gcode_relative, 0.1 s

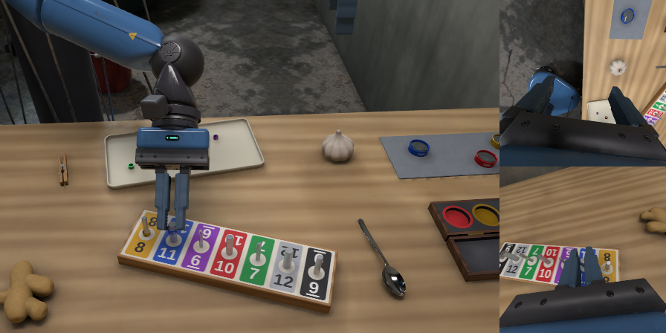R 526 -340 63, 44 -68 -59, -84 -54 0, 13. L 558 91 197, 8 -2 -100, 48 -87 6, 94. Camera 805 -637 546, -35 63 -69, 85 52 4

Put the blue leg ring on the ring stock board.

T1 G91 G1 X-0.4 Y0.8 Z-6.5 A0.0 B0.0 C0.0 S0.0
